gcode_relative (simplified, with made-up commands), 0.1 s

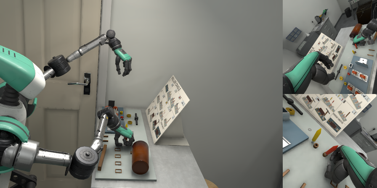R 587 88 867, 0 0 -100, 100 0 0, 6, tips 17 32 106, 18 62 108, 6 43 74, -10 40 66, -22 39 59. L 614 382 1165, 0 0 -100, -71 71 0, 18, tips 15 -30 124, 24 -63 126, 6 -63 125, -10 -41 66, -21 -39 60. Base. Camera 260 -1162 1648, 28 89 -35, 96 -26 10

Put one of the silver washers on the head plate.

T1 G91 G1 X0.0 Y0.0 Z0.0 A0.0 B0.0 C0.0 S2.3
T1 M100 (thumb) 0.0 2.2 0.1
T1 M100 (index) 0.2 -1.4 -0.1
T2 G91 G1 X0.0 Y0.0 Z0.0 A0.0 B0.0 C0.0 S18.1
